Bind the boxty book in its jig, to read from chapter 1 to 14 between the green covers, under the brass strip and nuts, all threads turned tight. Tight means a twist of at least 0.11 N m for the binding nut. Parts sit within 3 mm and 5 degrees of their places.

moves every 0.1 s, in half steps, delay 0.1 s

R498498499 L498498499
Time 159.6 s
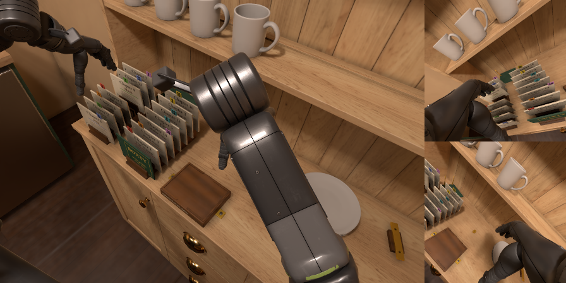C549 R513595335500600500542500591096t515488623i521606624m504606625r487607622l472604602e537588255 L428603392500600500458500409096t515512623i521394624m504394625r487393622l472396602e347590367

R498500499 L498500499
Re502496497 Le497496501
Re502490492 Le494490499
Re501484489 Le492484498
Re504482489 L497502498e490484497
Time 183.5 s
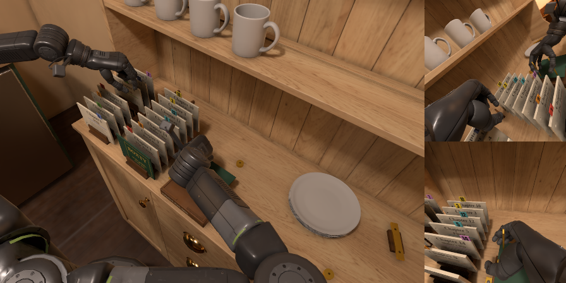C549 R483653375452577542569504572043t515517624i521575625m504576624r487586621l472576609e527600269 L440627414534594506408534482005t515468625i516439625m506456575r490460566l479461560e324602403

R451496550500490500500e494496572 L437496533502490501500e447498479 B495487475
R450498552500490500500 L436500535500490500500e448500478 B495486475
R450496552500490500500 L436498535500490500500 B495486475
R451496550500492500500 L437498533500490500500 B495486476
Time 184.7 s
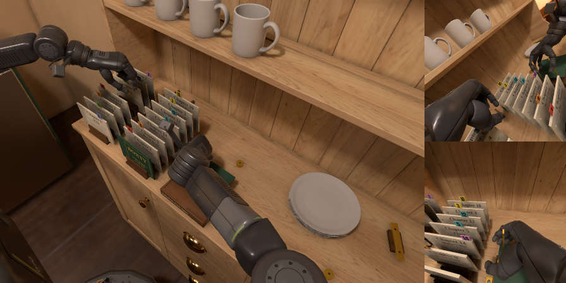C549 R483652375452577542570505571043t515517624i521575625m504576624r487586621l472576609e527599269 L440627414534594507408535483005t515468625i516439625m506456575r490460566l479461560e327603390

R467498534501494498500e483496543 L458498522499494502500 B496490483
R469496531502494501500e486500538 L461496519500494500500 B497491484
R473496528500494500500 L464498519500494500500 B497492485
R476500526500496500500 L467500518500494500500 B497493487
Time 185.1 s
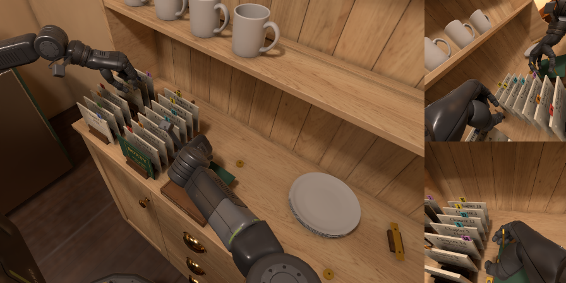C549 R483653374452577542570505571043t515517624i521575625m504576624r487586621l472576609e525599268 L440628414534594506408534483005t515468625i516439625m506456575r490460566l479461560e328604387

R478494522501496498500 L473492515 B498494489
R482498515500496500500 L476496510500496500500 B498494491
R486496513 L482498508 B499495492
R490496510500498500500 L487498506500496500500 B499497494
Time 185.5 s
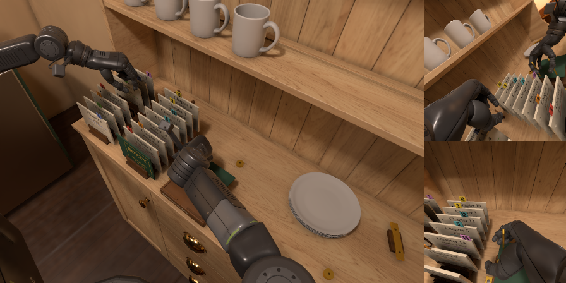C549 R483652374452577542570504571043t515517624i521575625m504576624r487586621l472576609e524599267 L440627414534594506408534483005t515468625i516439625m506456575r490460566l479461560e329604384

R493498505t501512499m499498499r501494500 L492496502 B499498496
R496498502 L495498502
hold
hold
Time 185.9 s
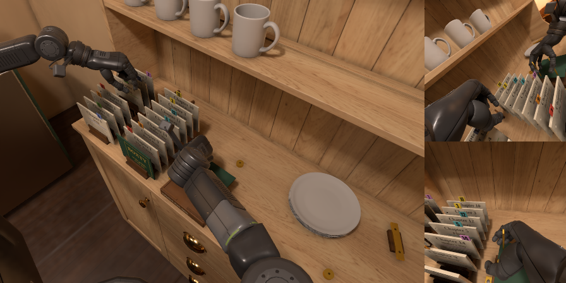C549 R483652374453577542570504571043t515517624i521575625m504575624r487586621l472576609e523599267 L440627414534594506408535483005t515468625i516439625m506456575r490460566l479461560e329604384

hold
R492502486
R483508477501500498500
R478512469
R477514468503498499500
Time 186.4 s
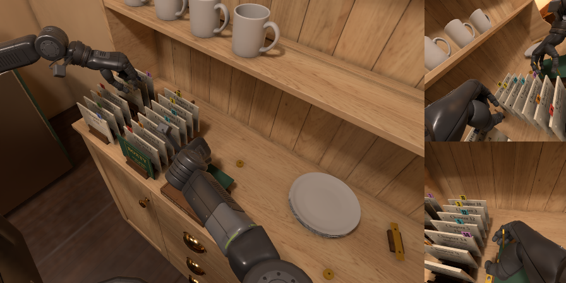C549 R481654372453577542570504571043t515517624i521575625m504575624r487586621l472576609e524601265 L440627414534594506408535483005t515468625i516439625m506456575r490460566l479461560e329604384

R476514470
R481514473
R489514482
R497514494
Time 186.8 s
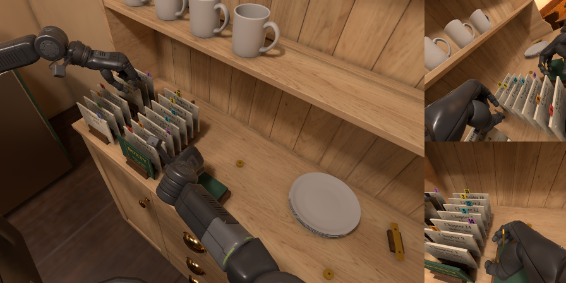C549 R477657366453577543570503572043t515517624i521575625m504575624r487586621l472576609e525605263 L440627414534594506408535483005t515468625i516439625m506456575r490460566l479461560e329604384

R499508497
hold
hold
hold
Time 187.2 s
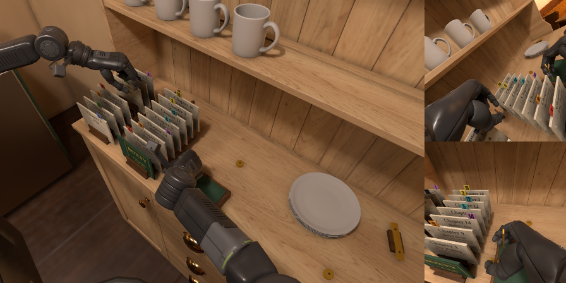C549 R476659366453577543570503572043t515517624i521575625m504575624r487586621l472576609e525606263 L440627414534594506408535483005t515468625i516439625m506456575r490460566l479461560e329604384

hold
hold
R503496495
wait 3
Rt501507500i500496500m500499500r501496500 L505500491499494502500
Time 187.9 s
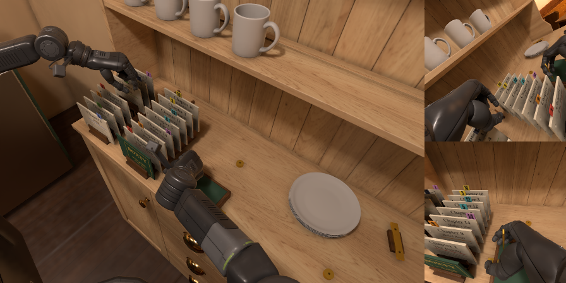C549 R477659366453577543570503572043t515517624i521575625m504575624r487586621l472576609e525606263 L440627414534594506408535483005t515468625i516439625m506456575r490460566l479461560e329604384

Rt500501500i500499500m500499500r500499500 L511504485498488503500
Rt500499500i500501500m500501500r500501500l500501500 L520508477496480507500
Rt500499500i500502500m500502500r500502500l500502500 L527510469495474509500
Ri500502500m500503500r500502500l500503500 L531512465494468510500
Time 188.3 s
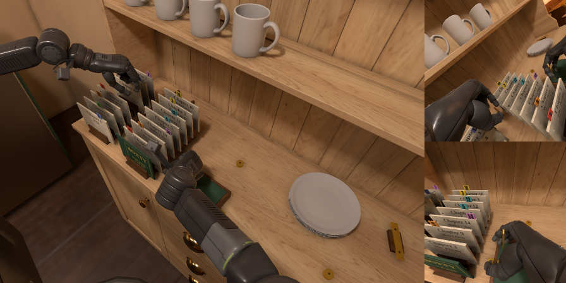C549 R477659366453577543570503572047t515514624i521577625m504576624r487587621l472576609e525606263 L443629411530595507409531472005t515468625i516439625m506456575r490460566l479461560e332604386

Rt500499500i500502500m500503500r500503500l500503500 L535514462493466512500
Rt500493500i500508500m500509500r500507500l500510500 L535514462493464512500
Rt500486500i500515500m500516500r500511500l501512499 L535514462493464512500
Rt500480500i500521500m500518501r500513500l501514497 L535514462494464510500
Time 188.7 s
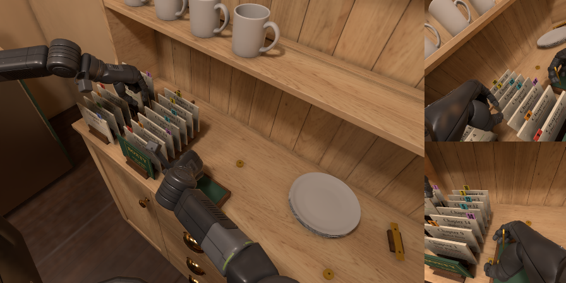C549 R477659366453577543570503572058t515510624i521583625m504582624r487593621l472584610e525606263 L449632404520598509416521450005t515468625i516439625m506456575r490460566l479461560e344604392

Rt500488500i500512500m500511500r500508500 L534514464494464510500
Rt500496500i500503500m500504500r500502500 L533512466494466510500
Ri500497500r500497500l499502499 L529512468494468510500e577488518
Rr500496500 L521508475495476509500
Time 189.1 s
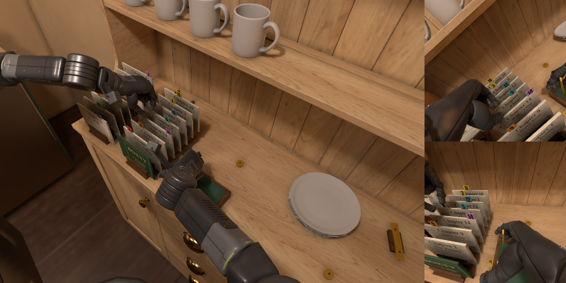C549 R477659366453577543570503572086t515496624i521598625m504596625r487602621l473595607e525606263 L456636397510599508430513429005t515468625i516439625m506456575r490460566l479461560e360603396

R499496497r500496500 L515504481499484506500
R499480497 L507502488500492504500
R499460497
R499442497l501500501
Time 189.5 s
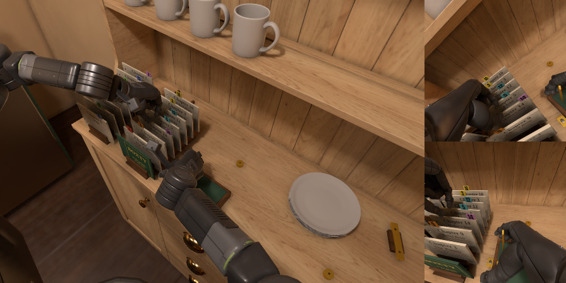C549 R477656366453577543570503572085t515497624i521596625m504596625r487598621l472596606e525603263 L459637394505600507438509422005t515468625i516439625m506456575r490460566l479461560e366601397

R500434496t500505500i500496500m500497500r500496500l500491503e498448495
R509428489505498503500t500510500i500491500m500491500r500491500l500483503
R520430481512498511500t500514500i500487500m500487500r500487500l500482502
R543446465523498524500t500513500i500487500m500488500r500487500l500487500
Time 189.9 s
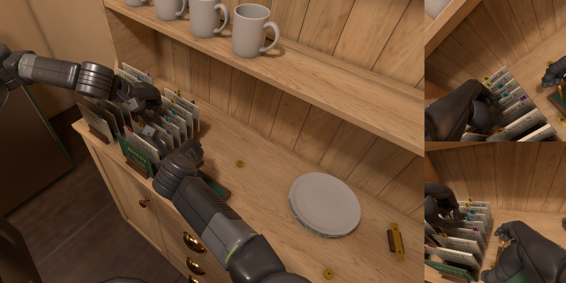C549 R477645365452576543569503572076t515501624i521592625m504593625r487594621l472587609e526596261 L459637394505600507437509423005t515468625i516439625m506456575r490460566l479461560e366601397

R561466449532496537500t500513500i500487500m500488500r500488500l500489500
R576476439540494543500t500512500i500488500m500488500r500488500l500490500
R580474435542494547500t500510500i500488500m500488500r500488500l500495500
R578476436543494545500t500509500i500488500m500489500r500488500l500496500
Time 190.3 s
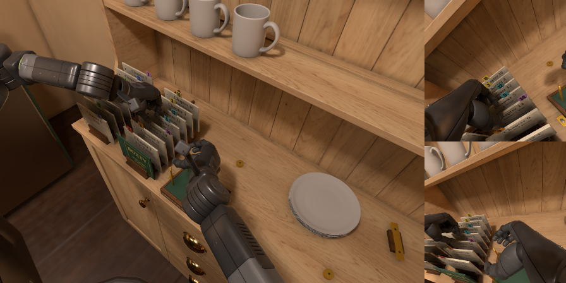C549 R490635355433548557566503575041t515519624i521574625m504575625r487576621l472569609e531606232 L459637394505600507437509423005t515468625i516439625m506456575r490460566l479461560e366601397

R569476443542494544500t500509500i500495500r500495500
R556482454534496538500t500504500i500495500m500496500r500495500e496504447
R543482465525496528500t500503500m500496500r500497500e496506466
R529490473519496520500t500499500i500499500m499500500e497510480
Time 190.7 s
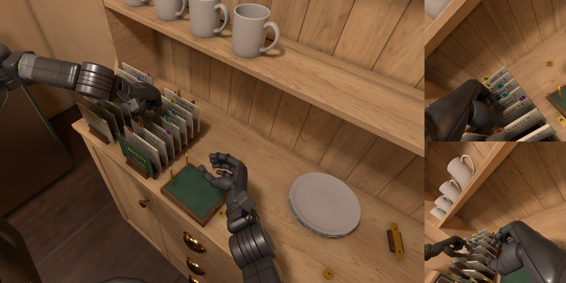C549 R502629346424514563564501577024t515527624i521566625m504567625r487567621l472566609e530607221 L459637394505600507437509423005t515468625i516439625m506456575r490460566l479461560e366601397

R520490481514498512500t500505499i500498499m500499500e498504487
R509496489t500501500i501500500m500499500
R502496497503500502500t500503500i500498500m500499500
Rt501506498i500496499m500498499
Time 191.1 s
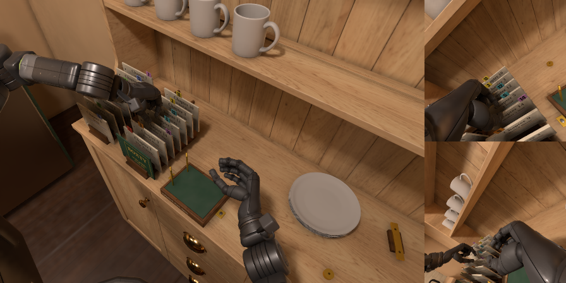C549 R507627341422500562562500578020t515529624i521564625m504565625r487565621l472566609e530608218 L459637394505600507437509423005t515468625i516439625m506456575r490460566l479461560e366602397

Rt500501500i500501500m500499500
hold
Ri500503501m500500501
R497498498 L499498497
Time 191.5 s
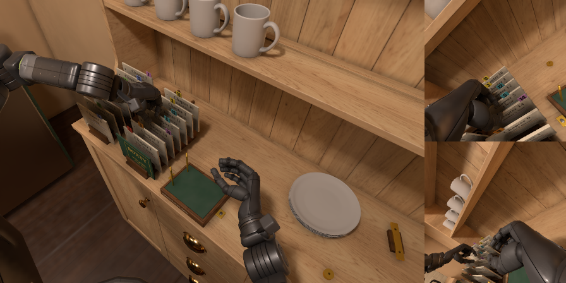C549 R507627342422500562562499578017t515531624i521563625m504563625r487565621l472566609e530609218 L459637394505600507437509423005t515468625i516439625m506456575r490460566l479461560e366602397

R496498500 L500498496
R496498500
hold
hold
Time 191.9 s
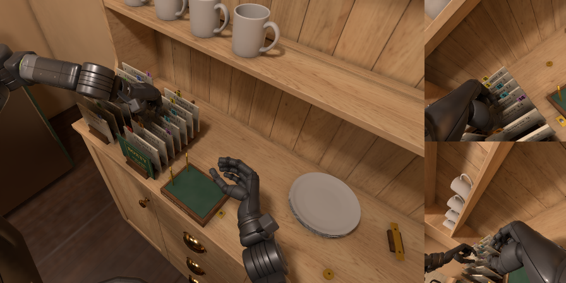C549 R507627342422500562562499578018t515530624i521564625m504564625r487565621l472566609e530609219 L459637394505600507437509423005t515468625i516439625m506456575r490460566l479461560e367602397

hold
L498514499498500499500
L497530501
L496540500
L496534500
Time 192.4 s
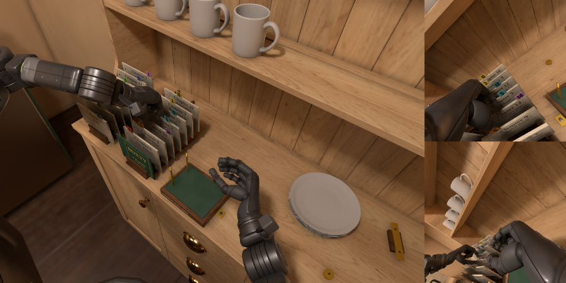C549 R507627342422500562562499578018t515530624i521564625m504564625r487565621l472566609e530609218 L459642394506600507437509422005t515468625i516439625m506456575r490460566l479461560e366604397

L497522498
L498506499
hold
Lt500496500i500502500
Lt500494500i500504500
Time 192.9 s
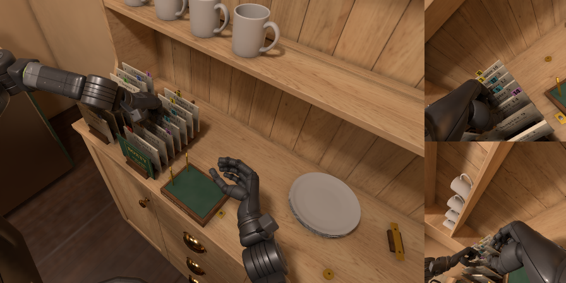C549 R507627342422500562562499578018t515530624i521564625m504564625r487565621l472566609e530609218 L459645394505600507437509422005t515468625i516439625m506456575r490460566l479461560e365605397

Li500505500
Lt500495500i501505500
Lt500495500i501505500
hold
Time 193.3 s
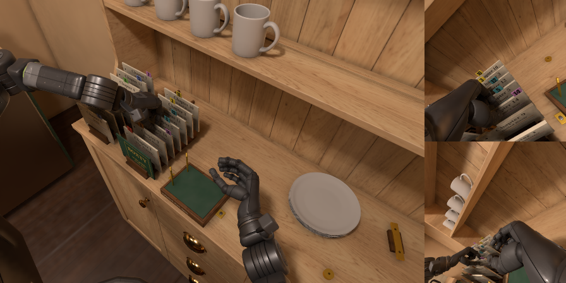C549 R507627342422500562562499578018t515530624i521564625m504564625r487565621l472566609e530609218 L459645394506600507437509422000t515462625i516444626m506456574r490460566l479461560e365605397

Lt500495498i500505498m500500499r500500499
Lt501490496i502511496m500500497r500500497l500500498
Lt501486494i502514494l501500497
Lm500500497r500500497
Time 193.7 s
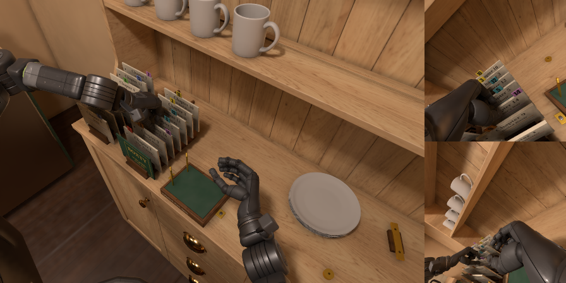C549 R507627342422500562562499578018t515530624i521564625m504564625r487565621l472566609e530609218 L459645394505600507437509422000t515461624i517445626m506456573r490460565l479461559e365605397

L498494499t501485495i502515494m500500497r500500497l501499497
L498480499m500500497r500500497
L498460499m500500497r500500497l500500498
L499440497m500500497r500500497l500500498
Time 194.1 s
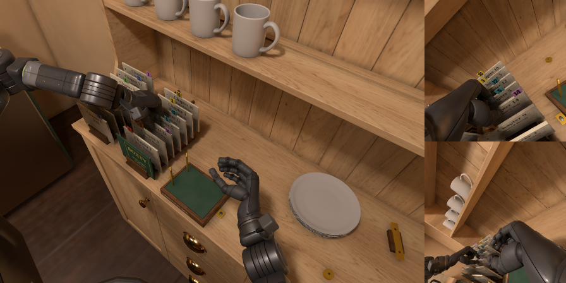C549 R507627342422500562562499578018t515530624i521564625m504564625r487565621l472566609e530609218 L459642394506600506437509422000t515460624i516446625m506456569r490460561l479460555e365604397

L499424497
L499408497m500500497r500499497l500499498e512462500
L498398499e510454499
L500392496m500500497l500499498e515454497
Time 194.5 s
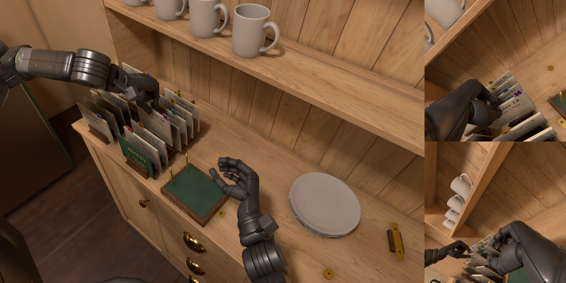C549 R507628342422500562562500578018t515530624i521564625m504564625r487565621l472566609e530609218 L459625394506600507437509423000t515460624i516446625m506456565r490460558l479460553e367597397

R498496499500500500500 L504396489e525454496
L526436462m500499498r500499499l500499499e550462496
L548470435500498500500
R499496497 L562496418
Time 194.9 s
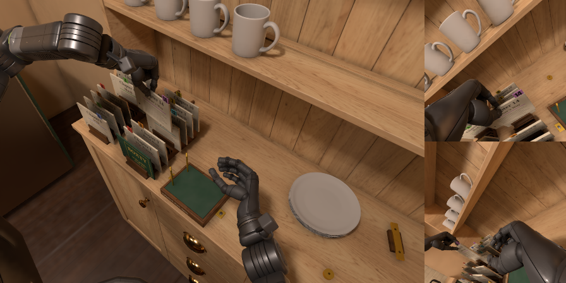C549 R506627342422500562562500578018t515530624i521564625m504564625r487565621l472566609e530609219 L464610387506600506438509422000t515460624i516446625m506455563r490459557l478459551e377589396

L564504415t502486494r499498499
L562506415
L561508417e589484477
L559508421e587478469
